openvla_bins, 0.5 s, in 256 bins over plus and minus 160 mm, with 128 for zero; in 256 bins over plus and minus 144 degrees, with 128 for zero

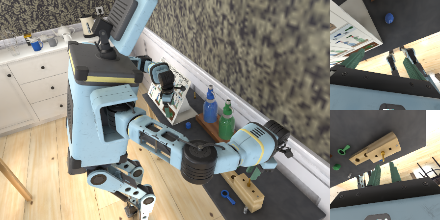R 338 247 882, -15 81 57, 14 59 -80, 26. L 30 -6 1324, 11 78 61, -22 62 -75, 110. Base. Camera 941, -11 -79 -61

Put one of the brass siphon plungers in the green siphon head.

131 143 142 128 128 128 60 128 128 128 128 128 128 255 128 128 128
